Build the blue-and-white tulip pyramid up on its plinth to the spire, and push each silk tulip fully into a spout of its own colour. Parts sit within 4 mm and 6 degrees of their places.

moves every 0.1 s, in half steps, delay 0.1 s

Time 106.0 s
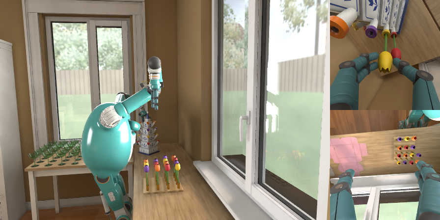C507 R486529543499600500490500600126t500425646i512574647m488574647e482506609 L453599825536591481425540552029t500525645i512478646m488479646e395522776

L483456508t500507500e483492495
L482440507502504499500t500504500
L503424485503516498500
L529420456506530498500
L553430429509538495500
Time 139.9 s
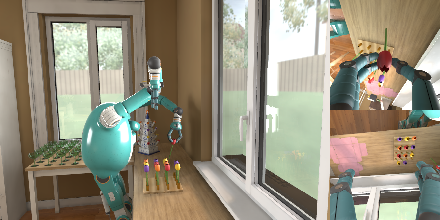C507 R486529543499600500490500600126t500425646i512574647m488574647e482506609 L516605654482594470595525519023t500521645i512480646m488482646e480525721

L497488628519462511500
L498488629520462509500e461468557
L498490629519462508500e460470552
L497490628518462506500e459476551
L497488628518462506500
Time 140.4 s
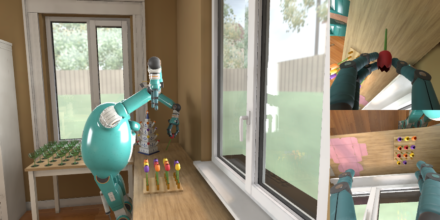C507 R486529543499600500490500600126t500425646i512574647m488574647e482506609 L515602690483596480579526556023t500521645i512480647m488482646e469517739

L496490629519460505500
L497492631518460503500
L498492629518460503500
L497492628518460503500
L496494626518460501500
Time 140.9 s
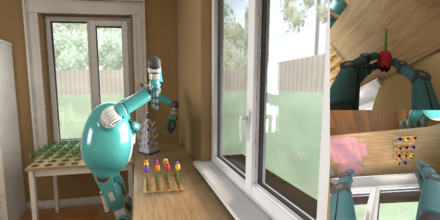C507 R486529543500600500490500600126t500425646i512574647m488574647e482506609 L514600726485598490551516585023t500521645i512480647m488482646e458514752

L496494629518460501500e468510533
L496494629518458501500e472524535
L494496627517458499500
L493498629519456498500
L492500627520454497500
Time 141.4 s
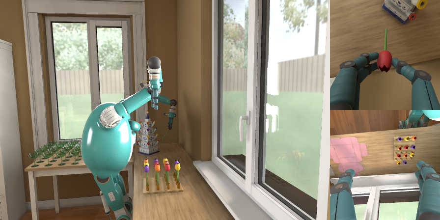C507 R486529543500600500490500600126t500425646i512574647m488574647e482506609 L513598762487599500513501599023t500521645i512480647m488482646e449517761

L491502617519454495500e485520517
L489506601518456493500e488522517
L488510571513466494500
L490512542510478497500
L494508518506490498500
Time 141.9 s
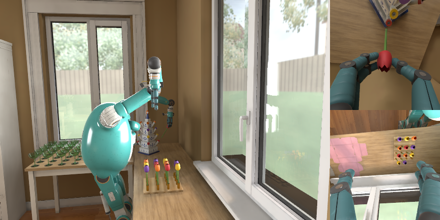C507 R486529543500600500490500600126t500425646i512574647m488574647e482506609 L510600789489599511475487596023t500521645i512480647m488482646e446522765

hold
hold
hold
hold
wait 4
L491516502498498507500
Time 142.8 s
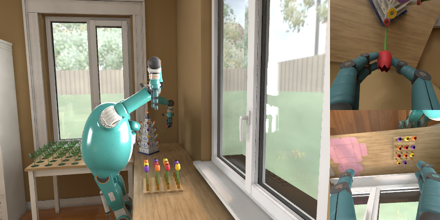C507 R486529543499600500490500600126t500425646i512574647m488574647e482506609 L509600790489599512473485595023t500521645i512480647m488482646e446522765

L483530504494496512500
L483532504495496509500
L484526502498498504500
L483522501
L482522499
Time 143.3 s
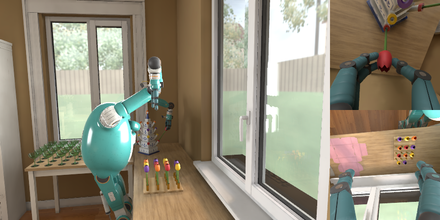C507 R486529543499600500490500600126t500425646i512574647m488574647e482506609 L505607791482598509471486595023t500521645i512480647m488482646e447526765

L480528498
L476536499
L473538501
L474536500e483514514
L482524499e489514512
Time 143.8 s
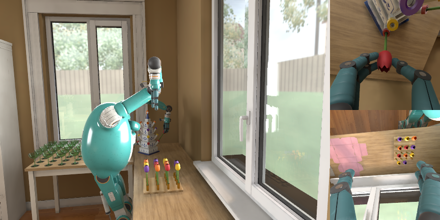C507 R486529543499600500490500600126t500425646i512574647m488574647e482506609 L499615790483598509471486595023t500521645i512480647m488482646e444527768

hold
Lt500486495i500514495m500509497
L496506501
hold
hold
L494508502t500489497i500511497m500507498
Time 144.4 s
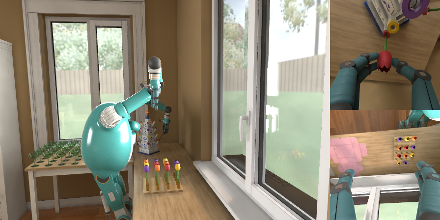C507 R486529543499600500490500600126t500425646i512574647m488574647e482506609 L499616790483598509471486595023t500521645i512480646m488482646e442528769

L496506501t500496499i500504499m500502499
L496504501t500501500i500499500m500499500
Lt500502500i500498500m500498500
L498500501t500503500i500497500m500497500
L500488500t500504500i500496500m500496500
L505472496t500509500i500491500m500489500
L505456491t500507500
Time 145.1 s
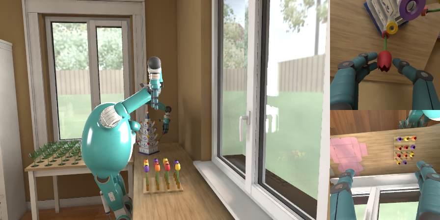C507 R486529543499600500490500600126t500425646i512574647m488574647e482506609 L498614790483598509471486595031t500525645i512476646m488478646e442528769

L505448483498504501500
L505452452490522503500i500498500
L506462418481540505500
L505472394478548505500
L505478381478548502500
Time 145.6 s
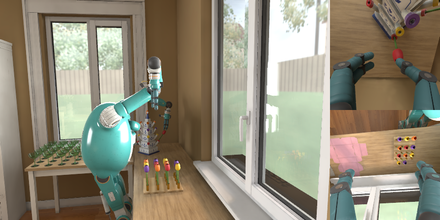C507 R486529543500600500490500600126t500425646i512574647m488574647e482506609 L500603776482598503492495600045t500532645i512469647m488469646e440523769

L505484375480548501500e511484488
L504486374480546501500e520484484
L504490374480542501500e525490483
L504494374479542499500e529496482
L505496375480542498500e535498477
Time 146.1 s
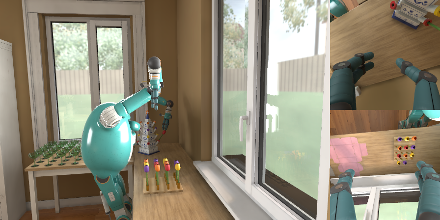C507 R486529543499600500490500600126t500425646i512574647m488574647e482506609 L501599741481598493535513593045t500532645i512469647m488469646e443519766

L504498374479540496500e536496474
L504500374479540496500
L504502374481540495500
L504504374481540492500
L503506375481540492500
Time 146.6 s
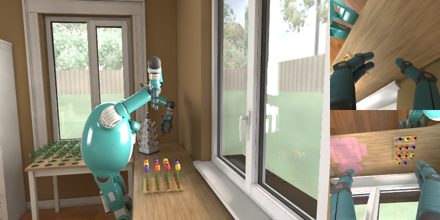C507 R486529543499600500490500600126t500425646i512574647m488574647e482506609 L502598706480597483568526569045t500532645i512469647m488469646e454519758

L503508375479538493500
L503510375479538493500
L504512377480538491500e552516440
L505514375480538488500
L504516374480538488500
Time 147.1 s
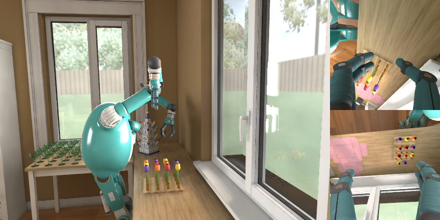C507 R486529543499600500490500600126t500425646i512574647m488574647e482506609 L503601671479594473590529533045t500532645i512469647m488469646e469523744

L503518375480540488500
L504520377479540486500
L501522376479538486500
L501526376479538483500
L501528379478540482500
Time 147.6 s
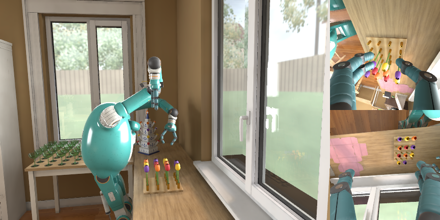C507 R486529543499600500490500600126t500425646i512574647m488574647e482506609 L504606636478591464598520493045t500532645i512469647m488469646e481533723

L501530389478540482500
L499532403481536482500
L498528430486526486500
L498522456490516490500
L499512480493508495500
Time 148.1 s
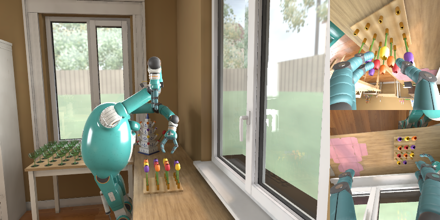C507 R486529543499600500490500600126t500425646i512574647m488574647e482506609 L503614610479587456592502460045t500532645i512469647m488469646e486545703

L499506496
hold
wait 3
L501500502
hold
hold
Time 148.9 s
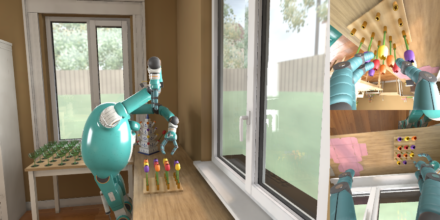C507 R486529543499600500490500600126t500425646i512574647m488574647e482506609 L503615609479587455591500458045t500532645i512469647m488469646e486547702

hold
L491516492
L483532483
L483542475
L486542476t500498500i500503500m500503500
L489538480t500496499m500502500
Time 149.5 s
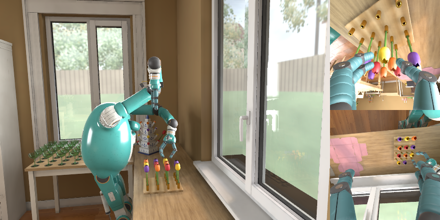C507 R486529543499600500490500600126t500425646i512574647m488574647e482506609 L501621606479587455591500458045t500532645i512469647m488469646e486550699

L493528485t500497500i500503500
L497514493t500496500i500505500m500504500
L499504498t500496501i500505500m500504501
Li500505500
Lt500496500i500505500m500504500
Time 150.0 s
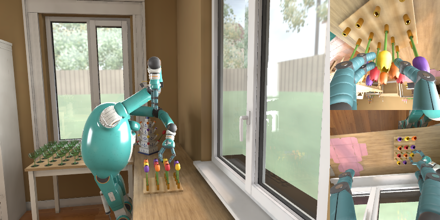C507 R486529543500600500490500600126t500425646i512574647m488574647e482506609 L499627603479587454591500458036t500527645i512474647m488473646e485554696

Lt500495500i500505500m500505500
Lt500495500i500505500m500505500
Lt500498500i500502500m500505500
Lt500501500i500500499m500505500
Lm500505500
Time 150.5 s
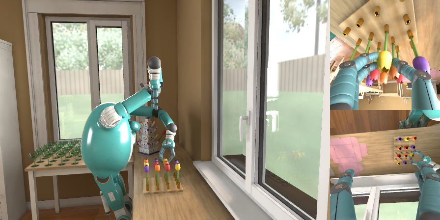C507 R486529543499600500490500600126t500425646i512574647m488574647e482506609 L499627603479587454591500458027t500523646i512478647m488479647e485554696

Lt500494498i500504499m500502499
Lt500487496i500508498m500505498
L500496500
L500474500i500509498m500507498
L500450500t500488496i500510497m500508497
